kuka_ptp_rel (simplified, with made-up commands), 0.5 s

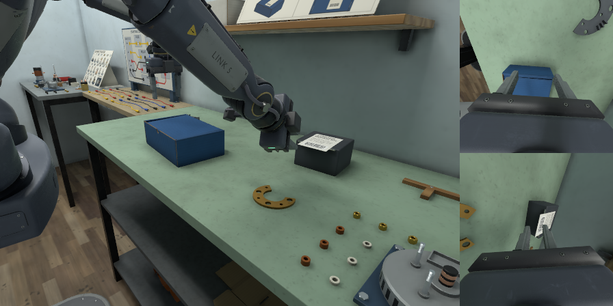R joints 48 43 36 94 -34 -1 53, 641 -347 110, 80 19 -57, 47 39 79, 25. L joints -4 42 11 76 -29 69 -66, 553 149 152, 0 0 -100, 100 -1 0, 75. Torso joints 545. Base. Camera 171 -731 315, 55 74 -38, 80 -60 0

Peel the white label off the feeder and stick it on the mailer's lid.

R: PTP_REL {A1 6.88, A2 3.51, A3 2.92, A4 1.31, A5 -21.14, A6 -20.34, A7 28.84}
L: PTP_REL {A1 -0.06, A2 -0.09, A3 0.03, A4 -0.16, A5 0.05, A6 0.26, A7 -0.04}
SET_torso({t1 -1.8})
